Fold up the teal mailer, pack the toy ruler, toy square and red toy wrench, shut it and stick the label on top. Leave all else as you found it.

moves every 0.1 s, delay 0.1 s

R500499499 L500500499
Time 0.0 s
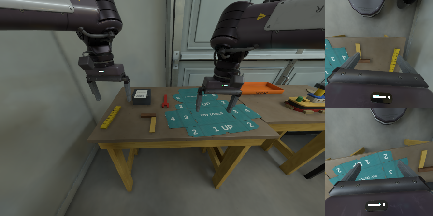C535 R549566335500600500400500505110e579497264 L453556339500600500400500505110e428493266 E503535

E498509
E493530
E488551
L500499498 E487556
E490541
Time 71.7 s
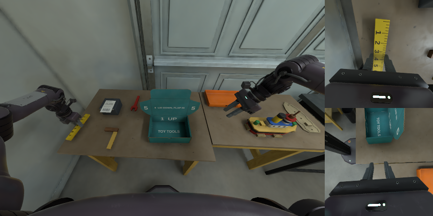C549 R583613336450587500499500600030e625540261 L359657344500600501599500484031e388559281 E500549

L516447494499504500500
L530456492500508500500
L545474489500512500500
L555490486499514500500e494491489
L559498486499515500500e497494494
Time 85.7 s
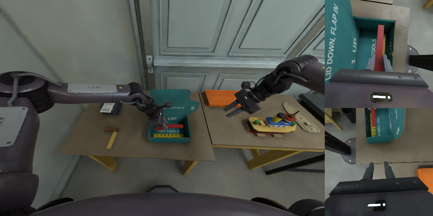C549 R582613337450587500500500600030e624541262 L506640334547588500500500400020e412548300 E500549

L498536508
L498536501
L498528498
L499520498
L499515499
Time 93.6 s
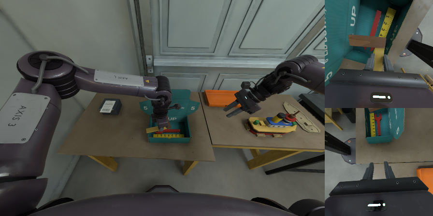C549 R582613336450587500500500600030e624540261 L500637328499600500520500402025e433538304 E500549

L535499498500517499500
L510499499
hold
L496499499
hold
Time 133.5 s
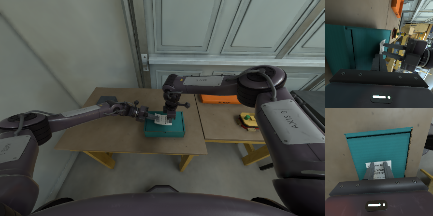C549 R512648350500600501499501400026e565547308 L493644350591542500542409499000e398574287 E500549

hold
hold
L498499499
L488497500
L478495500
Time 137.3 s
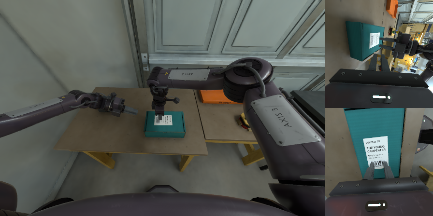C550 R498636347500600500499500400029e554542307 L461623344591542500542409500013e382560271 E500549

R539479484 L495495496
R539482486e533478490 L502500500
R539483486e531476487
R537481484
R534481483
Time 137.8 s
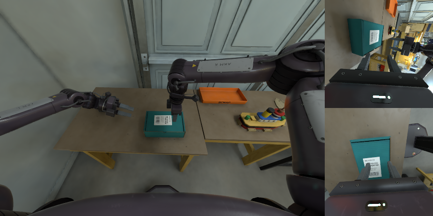C550 R518626340500600500499500400050e575532302 L457620342591542499542409500051e379558267 E500549

R522488489
hold
hold
R500500500
hold
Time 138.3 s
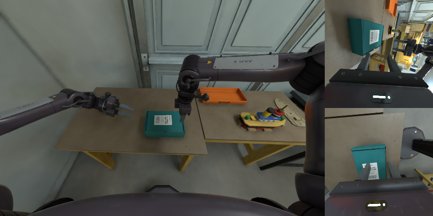C549 R525622337500600500499500400050e585529298 L457620342591542499542409500051e379558268 E500549

hold
R502499497 L502498497
hold
L501499498
hold
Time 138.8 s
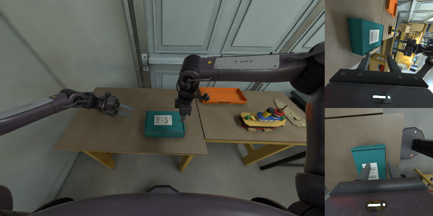C549 R526621336500600500499500400050e585529298 L457620342591542499542409500051e379558268 E500549

hold
hold
hold
hold
hold
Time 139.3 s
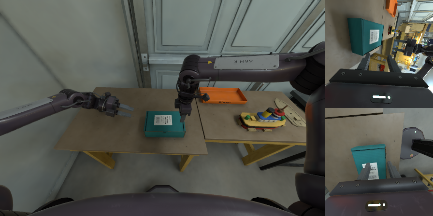C549 R526622336500600500499500400050e585529298 L457620342591542499542409500051e379558267 E500549

hold
hold
hold
hold
hold
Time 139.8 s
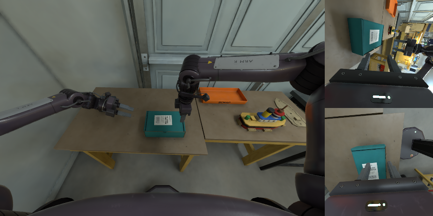C549 R526622336500600500499500400050e585529298 L457620342591542499542409500051e379558267 E500549

done
